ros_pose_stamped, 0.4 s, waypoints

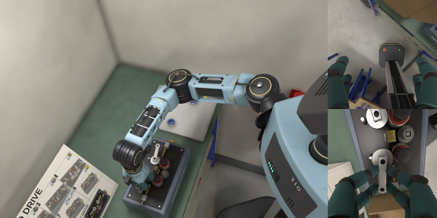R 497 -195 1014, 0 0 -100, -72 70 0, 8, tips 18 -11 130, 19 12 131, -19 13 131, -19 -14 130. L 378 163 1217, 0 0 -100, 0 -100 0, 112, tips 19 66 131, 19 -66 131, -19 -66 131, -19 66 131. Base. Camera 419 207 1978, -7 -57 -82, -96 25 -10
right_pose: {position: {x: 0.4970, y: -0.1946, z: 1.0135}, orientation: {x: 0.389, y: -0.921, z: -0.001, w: 0.002}}
right_gripper: {position: 0.0076}
right_thumb: {thumb_x: 0.0183, thumb_y: -0.0114, thumb_z: 0.1303}
right_index: {index_x: 0.0186, index_y: 0.0123, index_z: 0.1307}
right_middle: {middle_x: -0.0186, middle_y: 0.0131, middle_z: 0.1315}
right_ring: {ring_x: -0.0186, ring_y: -0.0137, ring_z: 0.1302}
left_pose: {position: {x: 0.3777, y: 0.1630, z: 1.2174}, orientation: {x: 1.000, y: 0.001, z: 0.000, w: 0.001}}
left_gripper: {position: 0.1117}
left_thumb: {thumb_x: 0.0186, thumb_y: 0.0661, thumb_z: 0.1310}
left_index: {index_x: 0.0186, index_y: -0.0661, index_z: 0.1310}
left_middle: {middle_x: -0.0186, middle_y: -0.0661, middle_z: 0.1310}
left_ring: {ring_x: -0.0186, ring_y: 0.0662, ring_z: 0.1310}
base: {forward: 0.0000, left: 0.0000, turn_left: 0.000}

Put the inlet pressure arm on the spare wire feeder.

right_pose: {position: {x: 0.4974, y: -0.1951, z: 1.0038}, orientation: {x: 0.385, y: -0.923, z: 0.000, w: 0.002}}
right_gripper: {position: 0.0000}
right_thumb: {thumb_x: 0.0184, thumb_y: 0.0113, thumb_z: 0.1176}
right_index: {index_x: 0.0181, index_y: -0.0229, index_z: 0.1064}
right_middle: {middle_x: -0.0186, middle_y: -0.0242, middle_z: 0.1066}
right_ring: {ring_x: -0.0196, ring_y: 0.0192, ring_z: 0.1102}
left_pose: {position: {x: 0.3783, y: 0.1619, z: 1.2174}, orientation: {x: 1.000, y: 0.001, z: 0.000, w: 0.001}}
base: {forward: 0.0002, left: 0.0000, turn_left: 0.001}
